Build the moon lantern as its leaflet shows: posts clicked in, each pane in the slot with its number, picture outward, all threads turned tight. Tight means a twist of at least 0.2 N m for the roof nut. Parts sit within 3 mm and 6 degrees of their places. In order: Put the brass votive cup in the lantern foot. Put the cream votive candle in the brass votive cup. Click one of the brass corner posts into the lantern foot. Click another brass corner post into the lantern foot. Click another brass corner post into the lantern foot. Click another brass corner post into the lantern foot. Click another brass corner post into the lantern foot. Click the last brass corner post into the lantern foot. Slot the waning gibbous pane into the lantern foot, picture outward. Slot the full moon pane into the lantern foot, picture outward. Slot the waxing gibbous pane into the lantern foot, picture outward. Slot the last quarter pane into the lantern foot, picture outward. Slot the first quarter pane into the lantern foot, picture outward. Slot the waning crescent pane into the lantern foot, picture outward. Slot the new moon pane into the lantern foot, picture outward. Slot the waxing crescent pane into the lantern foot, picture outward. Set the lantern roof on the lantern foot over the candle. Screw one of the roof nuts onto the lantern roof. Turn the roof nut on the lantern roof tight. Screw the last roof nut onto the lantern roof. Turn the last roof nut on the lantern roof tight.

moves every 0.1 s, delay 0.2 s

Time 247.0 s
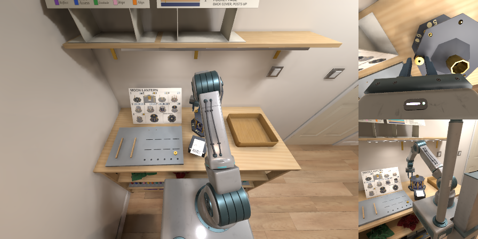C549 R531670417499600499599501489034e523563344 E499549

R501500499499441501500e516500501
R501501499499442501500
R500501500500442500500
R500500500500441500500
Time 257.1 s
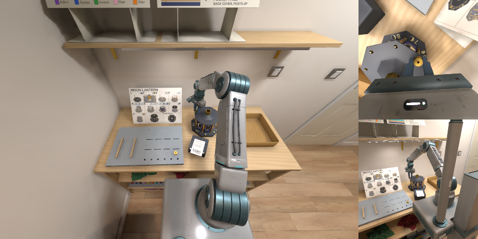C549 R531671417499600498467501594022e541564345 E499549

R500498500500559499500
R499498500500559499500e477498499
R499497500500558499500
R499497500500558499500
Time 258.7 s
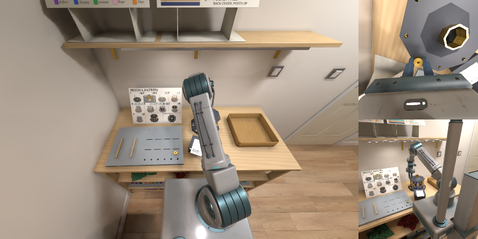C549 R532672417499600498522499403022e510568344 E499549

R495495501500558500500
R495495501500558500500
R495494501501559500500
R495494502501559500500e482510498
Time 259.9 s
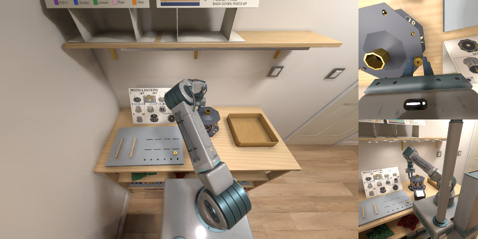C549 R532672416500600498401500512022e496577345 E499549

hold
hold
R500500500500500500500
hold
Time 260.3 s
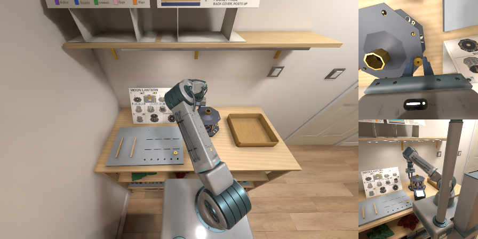C549 R533672416500600498401500512022e496577345 E499549

hold
hold
hold
R500500500500500500500 B500500500
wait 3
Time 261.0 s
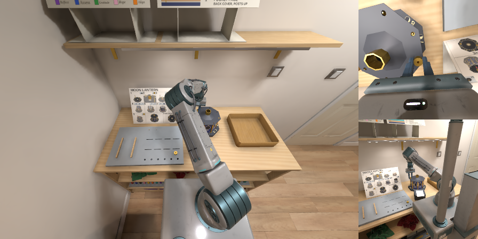C549 R533672417500600498401500514022e496577345 E499549

R497497501501475501512
R495495501501453501500
R497496500500442501500
R500500500500442500500
R501500500500441500500
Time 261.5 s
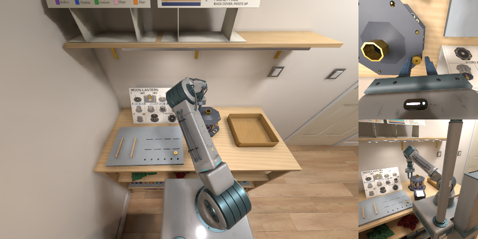C549 R532671417499600499404499472035e500573344 E499549

R501500499500441500500
R501500499500441500500
R501501500500441500500e514493501
R501500500500441500500
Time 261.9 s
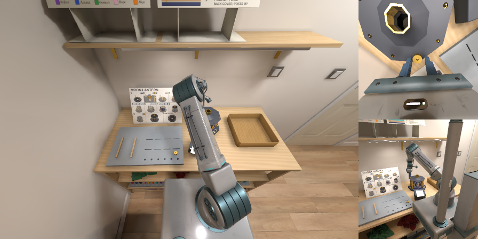C549 R531671417499600499457498410034e507569344 E499549

R501500500500442500500
R501500499500442500500
R501500499500441500500
R501500500500441500500
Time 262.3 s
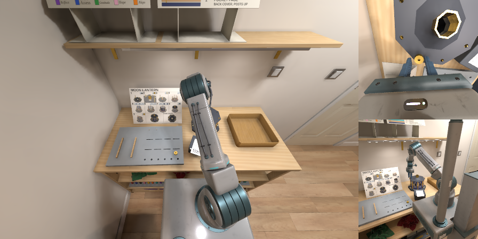C549 R531671417499600499547499412034e513566344 E499549

R501500500499442500500
R501500500499442500500
R500500500500441501500
R500500500500441501500
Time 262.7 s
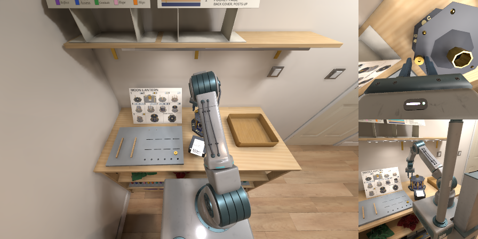C549 R531671417500600498594500466034e521564344 E499549

R501500499500442500500
R501500500500442500500
R500500500500441500500
R501501500500441501500
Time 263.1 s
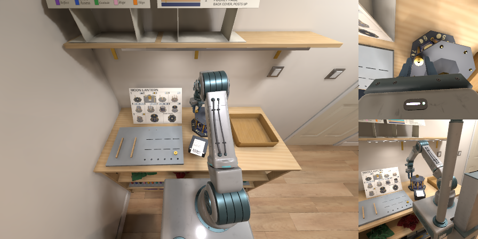C549 R531671417499600499588501547034e529563344 E499549

R500501499500441501500e515501500
R501501499500442500500
R500500499500442500500
R501500500499442500500
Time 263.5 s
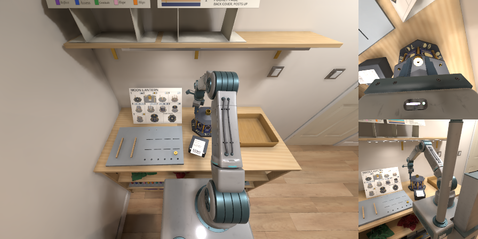C549 R531671417499600499523502597034e535563344 E499549

R501501500499441501500
R500501500500441501500
R500501499500441501500
R500500499500442501500
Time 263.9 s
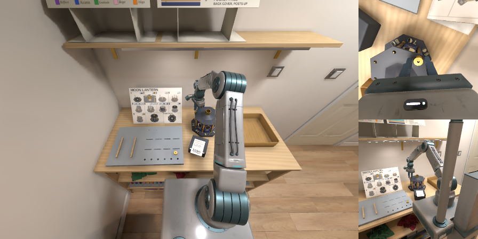C549 R532671417499600498444501583034e543565345 E499549

R500500500500444501500
R500501500500462500500
R500502500500487500483
R500501500500518500500
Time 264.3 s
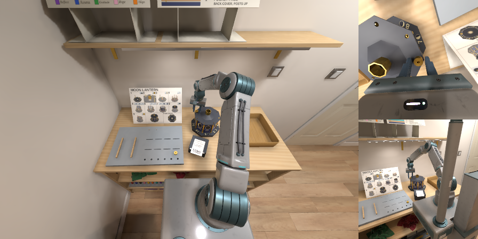C549 R531670417499600499401499513034e550567345 E499549

R500500500500543500500
R500499500500556499500
R500499500500559499492
R500499500500559499500
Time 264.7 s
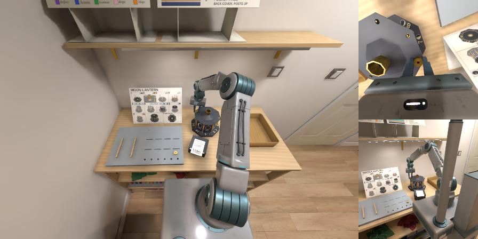C549 R531671417499600498412500548022e546566345 E499549

R500498500500559499500
R500498500500559499500
R500498500500559499500
R500498500500559498500
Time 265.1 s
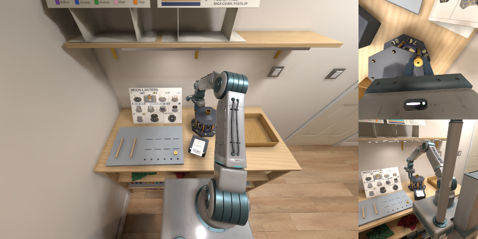C549 R531671417498600499477501597022e539564344 E499549

R500497500500559498500
R500497500500558499500e477498499
R499497500500558500500
R499497500500559499504
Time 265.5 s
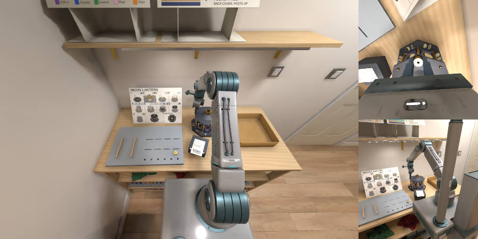C549 R532671417499600499558502582022e531563344 E499549

R499496500500559499500
R499496500500558500500
R498496500500558500500
R498496500500559500500
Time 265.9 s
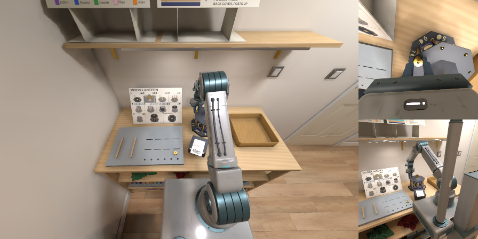C549 R532672417499600498599501512022e523564344 E499549

R498496500500559500500
R497495500500559499500
R497495500500558500500
R496495500500558500500e478506498
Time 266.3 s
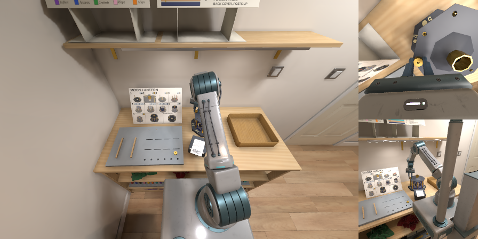C549 R532672417499600498575500434022e516566344 E499549

R496495501500558500500
R495495501500559500500
R495495501500559500500
R495494501501558500500
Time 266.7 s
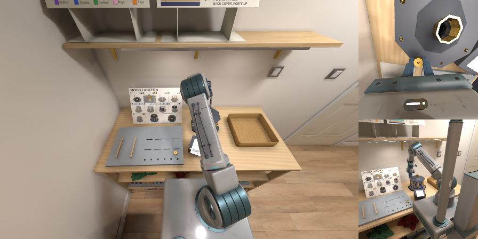C549 R532672417499600498502498400022e508569345 E499549

R494494501501558500500
R494494501501558500500
R494494502501558501500
R494494502501558501500
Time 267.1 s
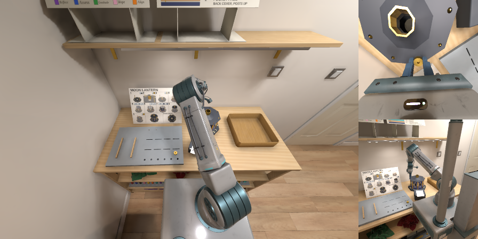C549 R532672416500600498427498432022e501573344 E499549

R494494502501556501500e485510499
R494494502501538500500
R494494502501516500500
R495494502
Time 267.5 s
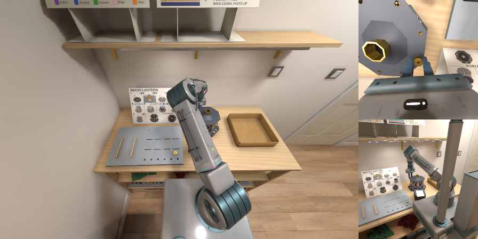C549 R532672416499600498400500505022e496577345 E499549

hold
R499499499500500500500
hold
hold
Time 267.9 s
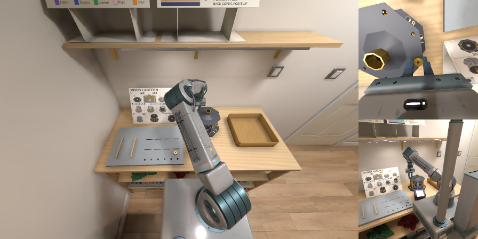C549 R533672416500600498401500512022e496578345 E499549

hold
R500500500500500500500
hold
hold
hold
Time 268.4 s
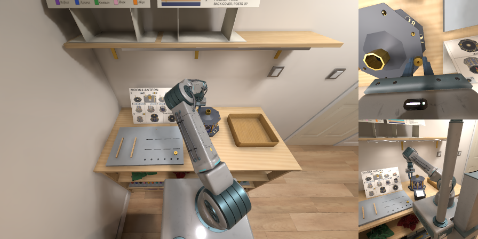C549 R533672417500600498401500513022e496578345 E499549

hold
R500500500500500500500 B500500500
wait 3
R497497501501476501512
R495495501501454501500
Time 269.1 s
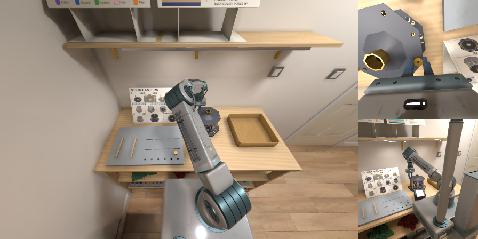C549 R533672417500600498401500513022e496578345 E499549

R496495501500443501500
R500499499500444500500
R501500500500445501500
R501501500500445500500
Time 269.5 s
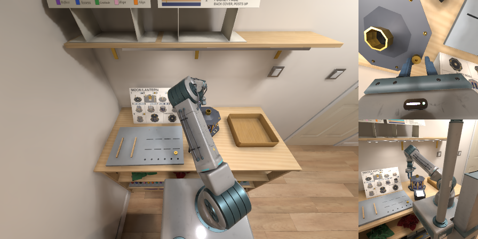C549 R531671417499600499422499438034e501572344 E499549

R501500500500445500500
R501501500500445500500e513493500
R501500499500445500500
R501500499500445500500
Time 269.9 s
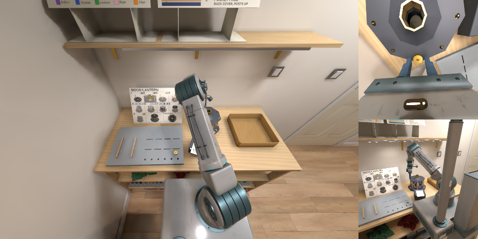C549 R532671417499600499479499402034e507569344 E499549

R501500500500445500500
R501500500499449500500
R500500500499467500500
R500500500500490500483
